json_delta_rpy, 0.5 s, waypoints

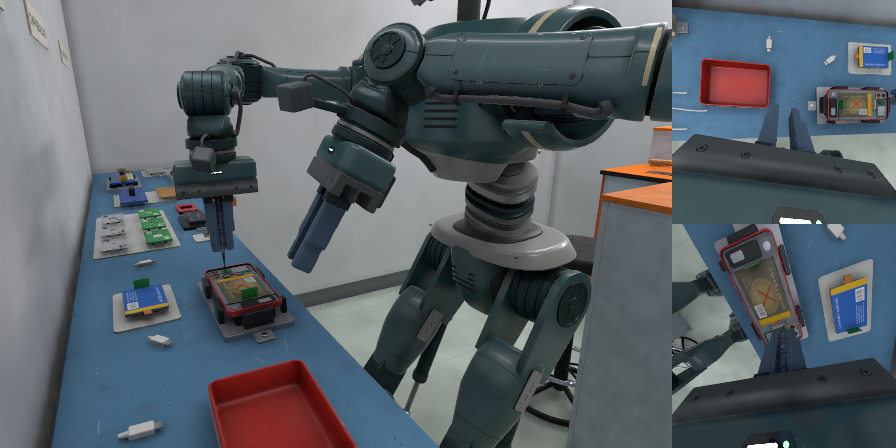R 472 -4 87, -1 0 -100, 100 -10 -1, 9. L 437 232 135, 49 -11 -87, -20 -98 1, 16. Base. Camera 592 629 290, -42 -86 -28, -90 44 -2

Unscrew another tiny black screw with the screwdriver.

{"right": {"position": {"x": 0.0, "y": 0.0, "z": -4.6}, "rotation": {"roll": 0.0, "pitch": 0.0, "yaw": 1.1}, "grip": 0.00}, "left": {"position": {"x": 0.1, "y": 0.1, "z": -0.1}}, "base": {"forward": -0.1, "left": 0.0, "turn_left": 0.0}}
